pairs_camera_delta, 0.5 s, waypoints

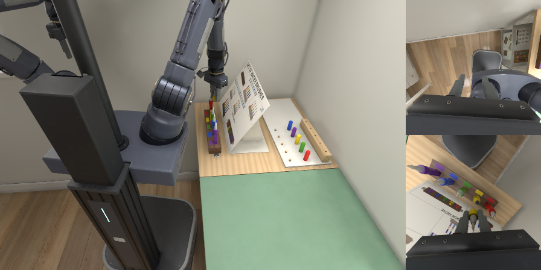R 59 -184 1141, 1 76 65, -66 -49 57, 21. L -509 -316 942, 2 75 66, 99 8 -12, 40. Base. Camera 806, -2 -74 -67

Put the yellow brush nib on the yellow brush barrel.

R: position x=-15 y=+20 z=+21 rotation rx=+0.9 ry=-4.9 rz=-5.5 grip=-10 | L: position x=+0 y=+0 z=+0 | base forward=+0 left=+0 turn_left=+0.0
